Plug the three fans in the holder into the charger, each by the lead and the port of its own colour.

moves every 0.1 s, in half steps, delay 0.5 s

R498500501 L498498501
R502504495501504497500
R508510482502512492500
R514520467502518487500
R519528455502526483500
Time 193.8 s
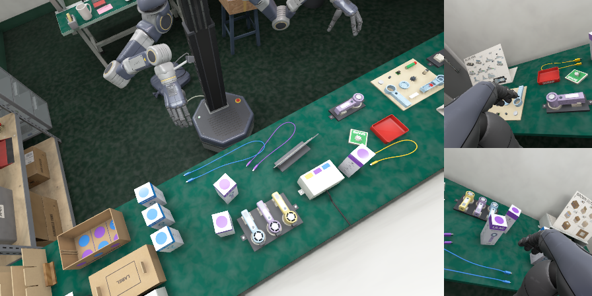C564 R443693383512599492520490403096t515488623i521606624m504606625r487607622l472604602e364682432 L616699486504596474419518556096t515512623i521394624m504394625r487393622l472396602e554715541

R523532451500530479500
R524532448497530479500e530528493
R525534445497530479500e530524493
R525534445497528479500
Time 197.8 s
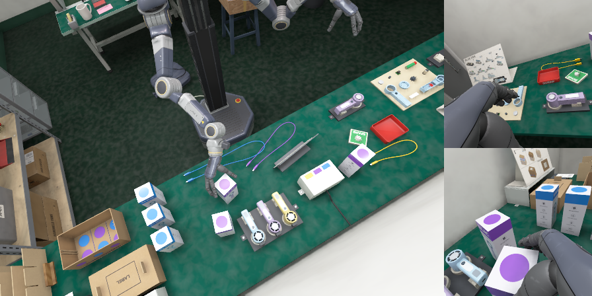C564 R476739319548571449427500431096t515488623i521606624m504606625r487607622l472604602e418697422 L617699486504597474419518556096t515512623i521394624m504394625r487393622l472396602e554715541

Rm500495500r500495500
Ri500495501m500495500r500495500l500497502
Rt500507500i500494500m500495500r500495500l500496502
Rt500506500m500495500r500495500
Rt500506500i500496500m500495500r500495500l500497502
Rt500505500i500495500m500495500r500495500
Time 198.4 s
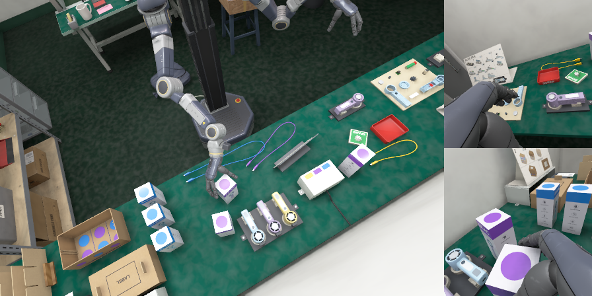C564 R476740319548571449427499431096t515489623i521605625m504606625r487606622l472604603e419697422 L616699486504597474419518556096t515512623i521394624m504394625r487393622l472396602e554715541

Rt500506500i500495500m500495500r500495500l500498501
Rt500506500i500495500m500495500r500495500l501495502
Rt500506500i500495500m500495500r500495500l500495502
Rt500506500i500495500m500495500r500495500
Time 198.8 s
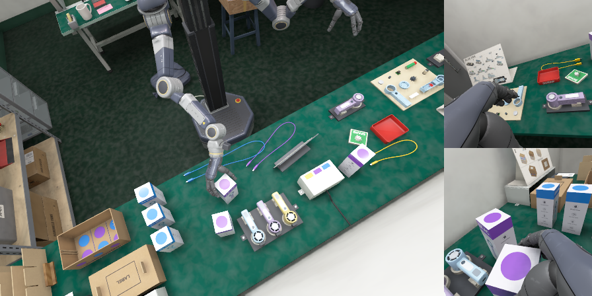C564 R476740319548571449427499431086t515497624i521597625m504599625r488599622l472599605e419697422 L616699486504597474419518556096t515512623i521394624m504394625r487393622l472396602e554715541

Rt499500500i500495500m500495500r500495500l500496501
Ri500501500m500495500r500495500l500493501
Rt500504500i500499500m499500500r500499500
Rt500511500i500497500m500501500l500497500
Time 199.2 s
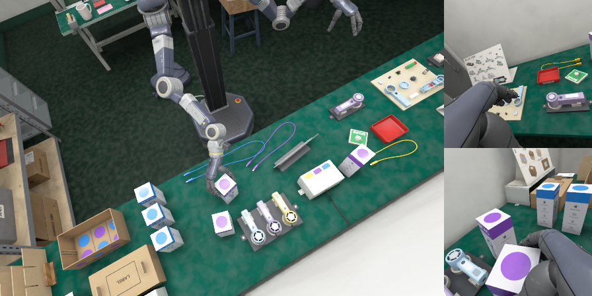C564 R476740319548571449427499431074t515503624i521591625m504593625r488593622l472595607e419697422 L616699486504597474419518556096t515512623i521394624m504394625r487393622l472396602e554715541

Ri500496500m500501500
Ri500496500m500498500
hold
Rl501498500
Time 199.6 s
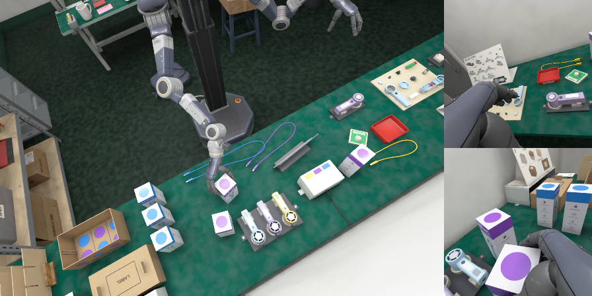C564 R476740319548571449427499431070t515503624i521588625m504588625r488587622l472588609e419697422 L617699486504597474419518556096t515512623i521394624m504394625r487393622l472396602e554715541

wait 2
R496490502
R494482501
R481482499e485494492
R470486498
R461490499
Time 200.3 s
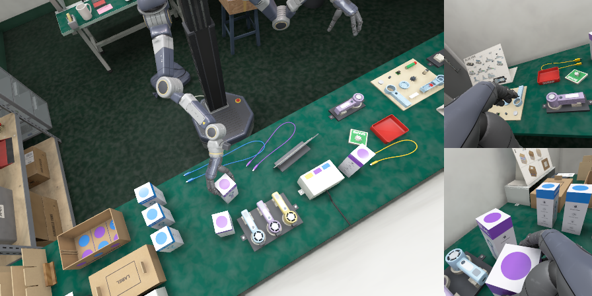C564 R476740319548571449427499431068t516505624i521588625m504588625r488588622l472586609e419697422 L616699486504597474419518556096t515512623i521394624m504394625r487393622l472396602e554715541

R461496499
R470506498
R482512501
R492512502 L499500503
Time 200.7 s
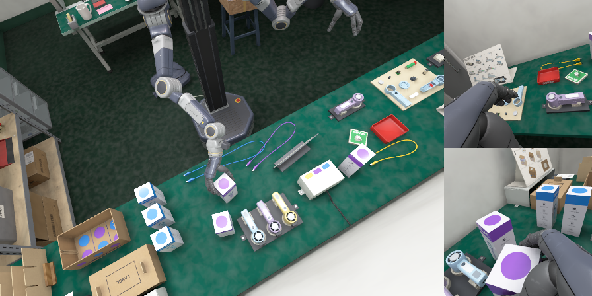C564 R475738319548571449427499431068t515505624i521588625m504588625r488588622l472586609e416697421 L617699486504597474419518556096t515512623i521394624m504394625r487393622l472396602e554715541

R496508502
R498504501
hold
hold
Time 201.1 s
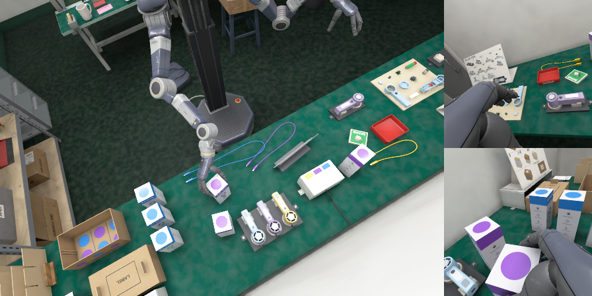C564 R467738318548571449427500431068t515505624i521588625m504588625r488588622l472586609e411699422 L616699486504597474419518556096t515512623i521394624m504394625r487393622l472396602e554715541

hold
Rt499507500i500497500m500499500
Rt500502500i500499500l500499500
Rt500499500i500501500m500501500r500501500l500501500
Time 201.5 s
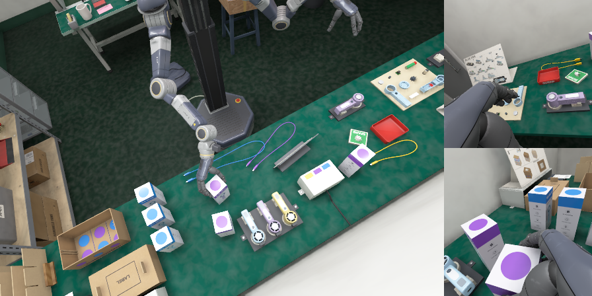C564 R467740318548571449428499431068t515505624i521588625m504588625r488588622l472586609e410699423 L617699486504597474419518556096t515512623i521394624m504394625r487393622l472396602e554715541

Rt500498500i500502500m500502500r500503500l500503500
Rt500497500i500504500m500504500r500504500l500504500
Rt500496500i500505500m500505500r500505500l501502500
Rt500489500i500511500m500511500r500510500l500512496
Rt500491500i500509500m500509500r500509500l500510496
Rt500495500
hold
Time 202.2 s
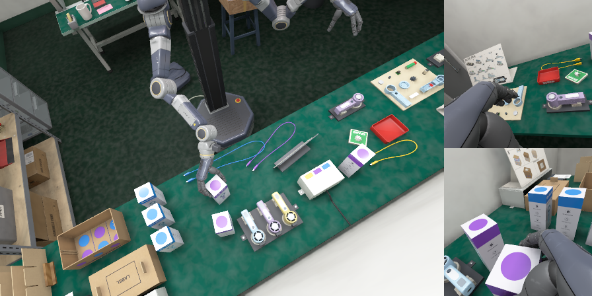C564 R467740318548571449427499431071t515503624i521589625m504589625r488589622l472588609e411699423 L617699486504597474419518556096t515512623i521394624m504394625r487393622l472396602e554715541

R497498504
R493488508
R488476511
R482464517
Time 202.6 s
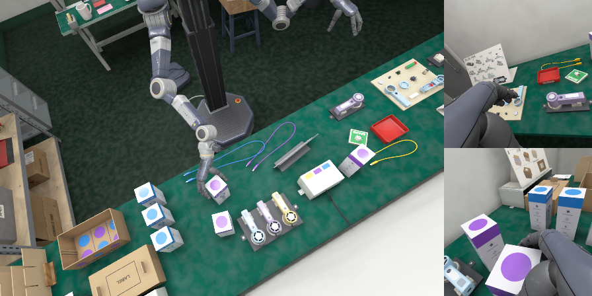C564 R467740318548571449427499431091t515493624i521600625m503599626r487599622l472598606e411699423 L617699486504597474419518556096t515512623i521394624m504394625r487393622l472396602e554715541

R479456520
R481458519e473498501
R485466515e478494498
R490476510
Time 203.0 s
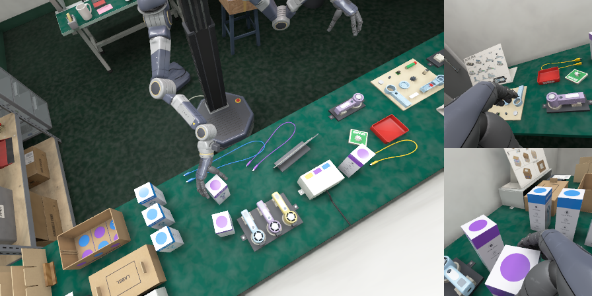C564 R466738319548571449427499431093t515493624i521601625m503600625r487601622l473598606e410700423 L617699486504597474419518556096t515512623i521394624m504394625r487393622l472396602e554715541

R493484508
R494492506
R496496502
hold
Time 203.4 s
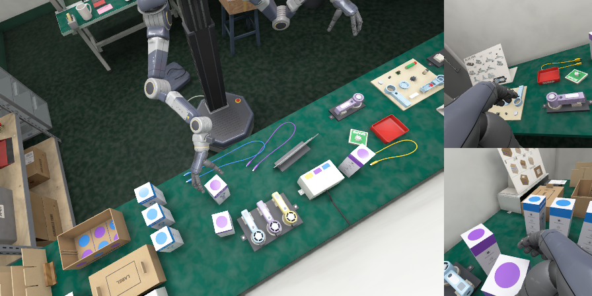C564 R462730323548571449427499431093t515493624i521601625m503600625r487601622l473598606e403700424 L616699486504597474419518556096t515512623i521394624m504394625r487393622l472396602e554715541

hold
R480492513500502500500
R458486527500504500500
R435480540500508500500
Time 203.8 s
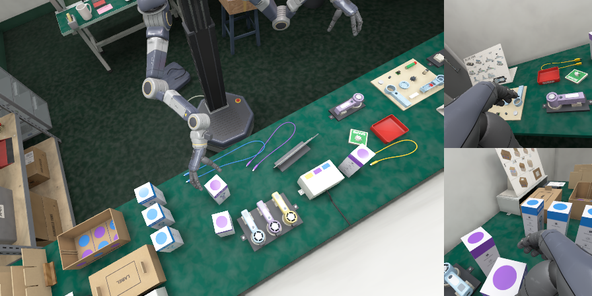C564 R461727324548571449427499431093t515493624i521601625m503600625r487601622l473598606e401700424 L617699486504597474419518556096t515512623i521394624m504394625r487393622l472396602e554715541

R421476547500510500500e446522534
R416474550500510500500e444520540
R418476549500510500500e449522544
R418476549500510500500e454522545
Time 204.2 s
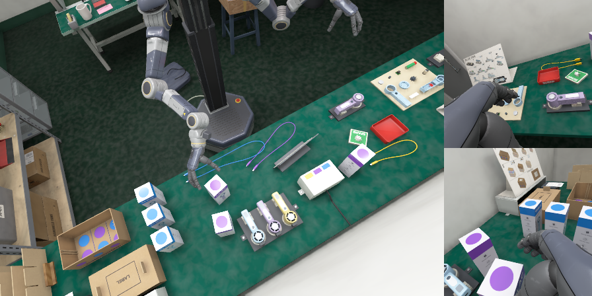C564 R458726325547572448427499432093t515493624i521601625m503600625r487601622l473598606e400701425 L617699486504597474419518556096t515512623i521394624m504394625r487393622l472396602e554715541

R418474549500510500500e457520546
R418474549500510500500e461518549 L498498501
R416476550502510499500e466518550
R416476550501510497500e469516551
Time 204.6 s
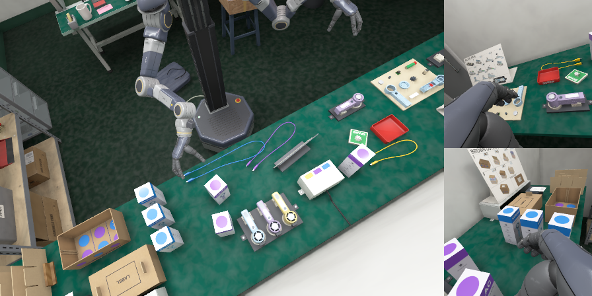C564 R442721336543571445422499437093t515493624i521601625m503600625r487601622l473598606e388706433 L616699486504597474419518556096t515512623i521394624m504394625r487393622l472396602e554715541

R418474549500510500500e470514550
R419476551500510500500e475512550
R418476549500512500500e479512550
R418476549500512500500e483510548
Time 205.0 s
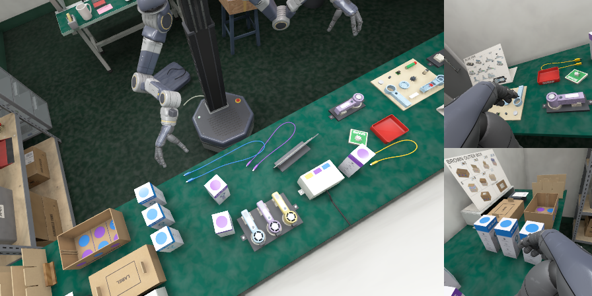C564 R424716346539571442417499444093t515493624i521601625m503600625r487601622l473598606e378711444 L616699486504597474419518556096t515512623i521394624m504394625r487393622l472396602e554715541

R418474549500512500500e483508548
R418476549500510500500e485506547
R421476547500510500500e485504544
R430480543500510500500e489502538
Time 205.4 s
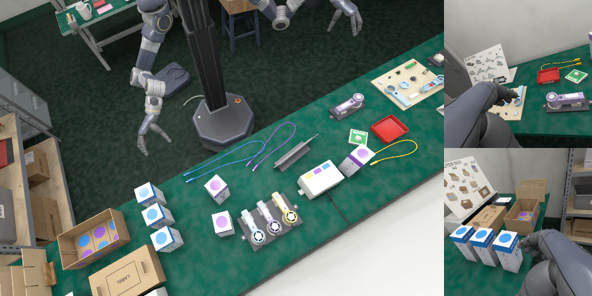C564 R405710357535571439413500451093t515493624i521601625m503600625r487601622l473598606e372714456 L616699486504597474419518556096t515512623i521394624m504394625r487393622l472396602e554715541

R441484534500508500500
R459488525
R473490517500504500500e506506511
R484496509e510506501
